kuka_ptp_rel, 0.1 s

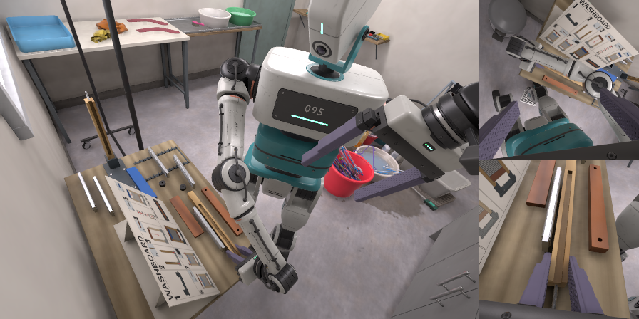R joints 63 -12 -116 41 90 -101 5, 352 -99 19, -40 -57 -72, -82 58 0, 26. L joints 112 35 -71 97 127 -94 77, 374 51 530, -9 -43 -90, 5 -90 42, 128. Torso joints 389. Base. Camera 702 -89 832, -70 -10 -71, -27 95 13

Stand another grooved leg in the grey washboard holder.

R: PTP_REL {A1 0.84, A2 0.73, A3 0.52, A4 1.96, A5 0.22, A6 -0.55, A7 0.97}
R: GRIP(0.0)
